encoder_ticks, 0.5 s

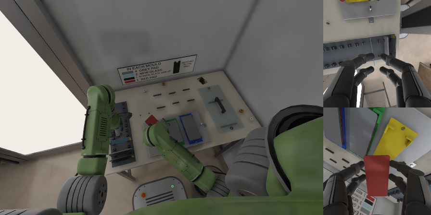R joints -36 -37 45 93 125 101 64, 411 -85 87, 46 -17 -87, -39 84 -37, 55, tips 18 -36 146, 18 35 146, -18 35 146, -18 -36 146. L joints -13 -31 89 46 120 147 125, 415 125 165, -14 4 -99, -98 15 15, 13, tips 18 14 146, 18 -14 146, -18 -15 146, -18 14 146. Torso joints 818. Base. Head -15 58. Camera 98 -18 825, 51 -14 -85, -26 -97 0
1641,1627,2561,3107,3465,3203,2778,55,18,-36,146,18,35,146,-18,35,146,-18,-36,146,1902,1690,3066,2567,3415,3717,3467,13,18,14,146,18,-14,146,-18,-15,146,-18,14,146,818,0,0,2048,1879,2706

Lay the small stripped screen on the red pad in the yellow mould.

1801,1695,2622,2979,3591,3447,2804,40,18,-33,146,18,31,146,-18,31,146,-18,-31,146,1989,1418,2854,3019,3580,3493,3631,14,18,15,146,18,-15,146,-18,-15,147,-18,15,146,815,0,0,2048,1879,2706
